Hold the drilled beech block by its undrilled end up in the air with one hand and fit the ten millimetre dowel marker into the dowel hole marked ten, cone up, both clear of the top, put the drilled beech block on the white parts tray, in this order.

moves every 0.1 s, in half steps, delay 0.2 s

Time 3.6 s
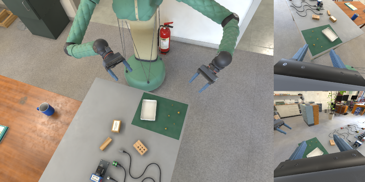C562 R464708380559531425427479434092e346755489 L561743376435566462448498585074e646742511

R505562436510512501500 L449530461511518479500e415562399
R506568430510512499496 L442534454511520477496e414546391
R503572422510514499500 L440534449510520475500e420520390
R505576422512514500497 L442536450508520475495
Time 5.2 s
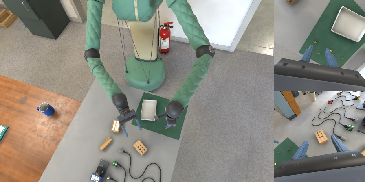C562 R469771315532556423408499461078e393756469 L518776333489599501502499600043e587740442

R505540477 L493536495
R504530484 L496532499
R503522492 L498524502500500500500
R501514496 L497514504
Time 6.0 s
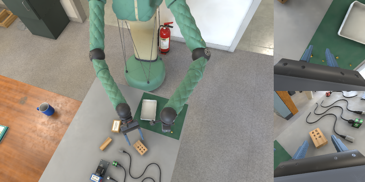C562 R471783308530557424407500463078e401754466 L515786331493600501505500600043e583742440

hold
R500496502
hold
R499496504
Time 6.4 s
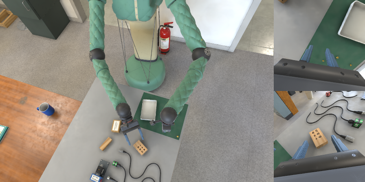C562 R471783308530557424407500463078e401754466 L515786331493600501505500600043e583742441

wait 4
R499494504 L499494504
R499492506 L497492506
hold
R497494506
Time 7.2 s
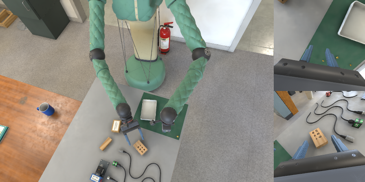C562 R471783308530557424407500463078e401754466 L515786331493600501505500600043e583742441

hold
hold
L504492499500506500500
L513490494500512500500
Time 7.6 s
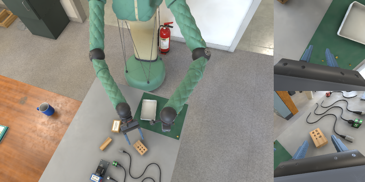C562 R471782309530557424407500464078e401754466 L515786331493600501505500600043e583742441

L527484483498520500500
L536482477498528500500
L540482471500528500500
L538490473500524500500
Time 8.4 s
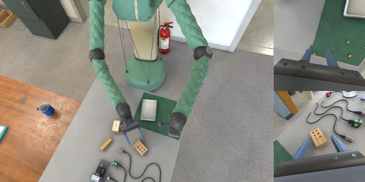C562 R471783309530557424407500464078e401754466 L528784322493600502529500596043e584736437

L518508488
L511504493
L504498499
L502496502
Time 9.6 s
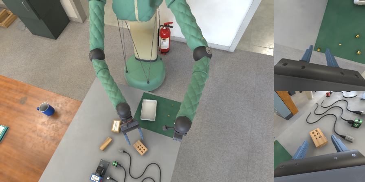C562 R471782309530557424407500464078e401754466 L533787318493600502529501596043e583735437

R503516494500502500504 L499514504500498500497
R503520492 L499516504500498500500
R503522490 L500512502500498500500
R503518490 L498508502
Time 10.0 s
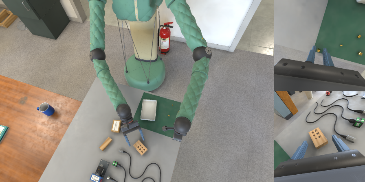C562 R472785307530557424407500464083e403754466 L533790318494600502529500596024e583736437

R503516492 L497506504
R503512494 L497506504
R503506496498500500497 L499504504
R502502498 L499502504
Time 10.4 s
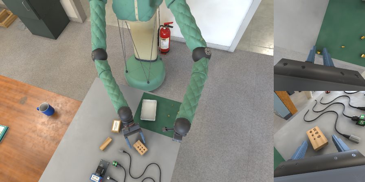C562 R473791304529558424407500464083e407752464 L533793318494600502528500596024e582737437

L499500504
R500496502 L500498502
hold
R499496504500500500460 L498496502500500500476
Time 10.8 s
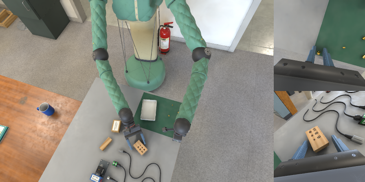C562 R473792303529557423407500464080e408751464 L533794318494600502528500596024e582737437

R499494506500500500460
R499494506500500500460
R499494504500500500490 L499496504
R499494504500500500490
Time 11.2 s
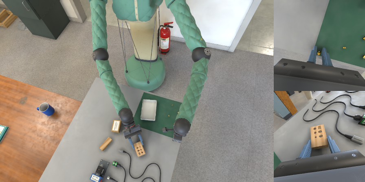C562 R473792303529557423407500464050e409751464 L533794318494600502528500596011e581737437

R499494504500500500490
hold
hold
hold
hold
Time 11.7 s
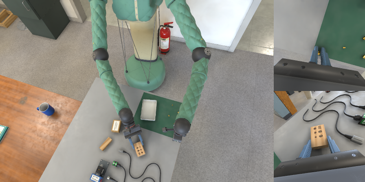C562 R473792303529557423406500465049e409751464 L533794318494600502528500596011e582737437

R499490506 L500488502
R499484506 L500476502
R499474504 L497458504
R497466504 L497448506500500502500
R499456506500498500500 L495446509501498506500
R501452510 L490452513505496511500e481496493
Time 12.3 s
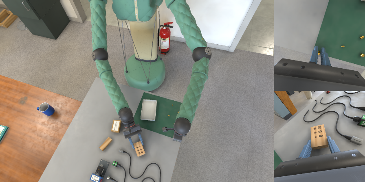C562 R473789303529557423406500465049e407750463 L533789318494600502528500596011e583735437

R505454519500494500500 L481462520505492519500
R508460529500488500500 L476470527507490525500
R510468542500484500500 L473476533508488531500
R515472553498478498500 L471472534507486535500
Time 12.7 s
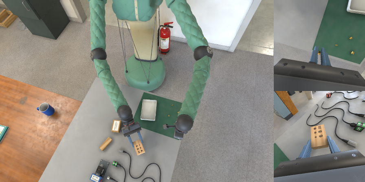C562 R474781305531557424408499462049e403750464 L531781321484599504524500597011e586736438

R521474566500474498500 L471470536507484537500
R520474573500470500500 L471470536505486537500
R522474578500468500500 L469472534505486539500
R522476576500468498500 L469470534503486539500
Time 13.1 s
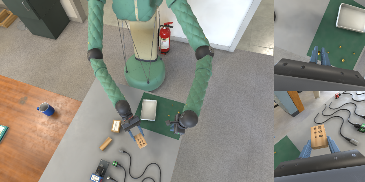C562 R477775316542557430414500448049e393754468 L525776328460592506514500599011e591742444

R522476576500470498500 L471470532503486537500e496546530
R522476576500470500500 L473470533501486536500
R522476576500468500500 L471470532501486536500
R520476575500468498500 L473468533499486536500
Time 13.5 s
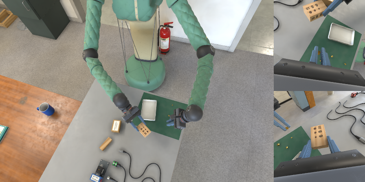C562 R482771331556557440427500431049e383757472 L519770334437578503504500600011e594752453

R520476573500470498500 L472468530499486538500
R517478569500472500500 L474468531499486538500
R516480557500476500500 L474466531497486538500
R510486544500482500500e506504501 L476466531495486538500
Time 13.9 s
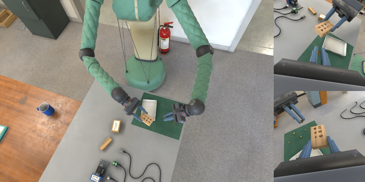C562 R486767346567557453443499418049e377758475 L514764340419559495494500600011e596761462

R507490533500488500500 L473466533495486538500e470564544
R503492521500492498500 L474466531495486538500
R501492510 L474468531493486535500
L476468529491486535500
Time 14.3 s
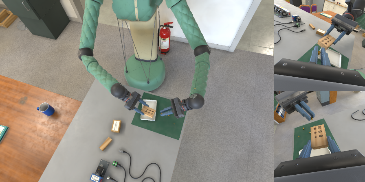C562 R489765354572557461453499412049e375759476 L509758346408536485484500599011e593773473

L476474525492488529500
L477484519492490525500
L474496511496494518500
L473508504497496510500
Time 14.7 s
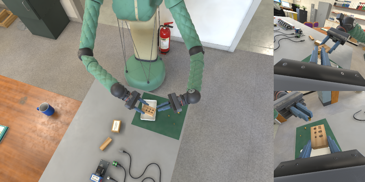C562 R489765355573557462454500411049e375759476 L505753351404514475475500597011e587784483

L474510498
L478512497
L484510500
L488506500
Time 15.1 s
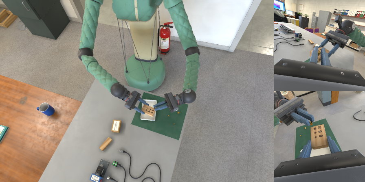C562 R489765354573557462454500411049e376759476 L500755351404508473473500596011e582787484

L494500501500500500500
hold
hold
hold
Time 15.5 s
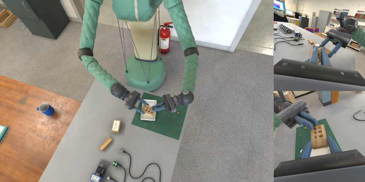C562 R489765355573557462454500411049e376759476 L498756351404508473473500596011e581788484

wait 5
L497498504
hold
L497500504
L497500504
L497502504
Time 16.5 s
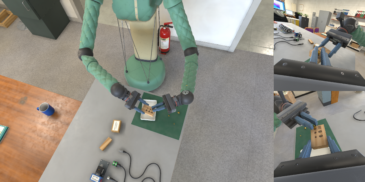C562 R489765354573557462454500411049e376759476 L498757351404508473473500596011e581788484

hold
L500500502
L500502502
L500502502
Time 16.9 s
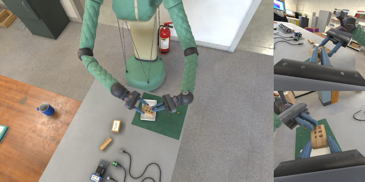C562 R489765354573557462454500411049e376759476 L498758351404508473473500596011e581788484

L497502504
hold
R500496502500500500500 L499500504
R500496502
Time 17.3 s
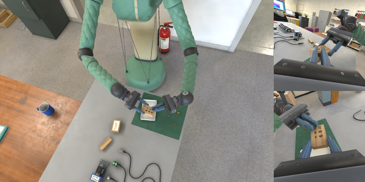C562 R489765354573557462454500411049e376759476 L498759351404508473473500596011e581788484

hold
L498498502
hold
hold
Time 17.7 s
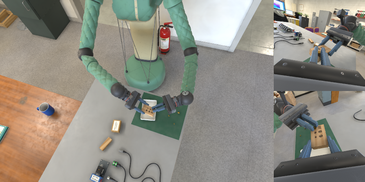C562 R489765354573557462454500411049e376759476 L498759351404507473473500596011e581788485

hold
hold
L497496504500500500511
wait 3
L501494504
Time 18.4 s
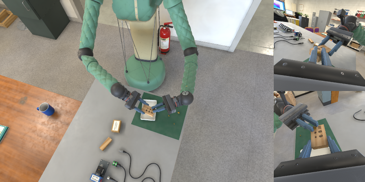C562 R489765354573557462454500411049e376759476 L498759351404507473473500596022e581788485

L503488505
L511480506500500498500
L519474509501500496500
L535470513503500492506e523482491
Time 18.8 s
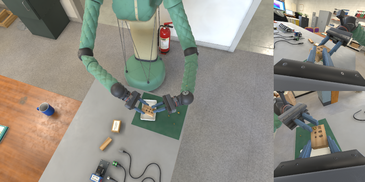C562 R489765354573557462454500411049e376759476 L499758351404507473473500596022e581788485

L550468517504500486500
L564466521505500480505
L569468524505500478500
L562470521505500480500
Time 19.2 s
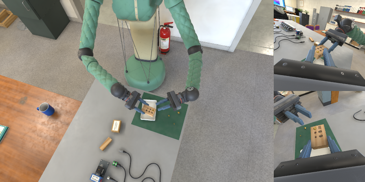C562 R489765354573557462454500411049e376759476 L509752354405517473473500596033e592782485

L542478516504502486500
L521486509503502492500
L507492505
R498496502 L502496502500500498500
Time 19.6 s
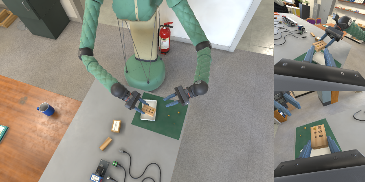C562 R489765354573557462454500411049e376759476 L518748357407527474473500596033e603776485

hold
R497494504
R499498506
R499502508500496500500 L497496504
